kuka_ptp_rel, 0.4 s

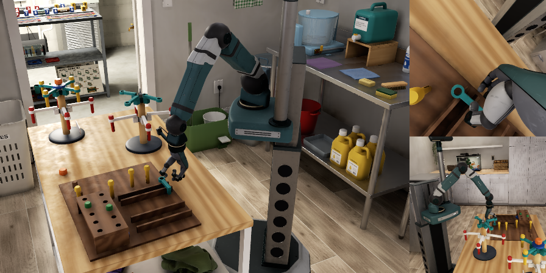R joints -58 39 108 33 -162, 344 406 56, 46 38 -80, -61 -51 -60, 14, tips 17 26 106, 17 68 108, 6 43 74. Torso joints 668. Base. Camera -40 1785 978, 15 -88 -46, -98 -17 0

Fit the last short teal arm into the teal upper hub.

PTP_REL {A1 0.14, A2 0.80, A3 -0.61, A4 -0.17, A5 -0.15}
GRIP(14.3)
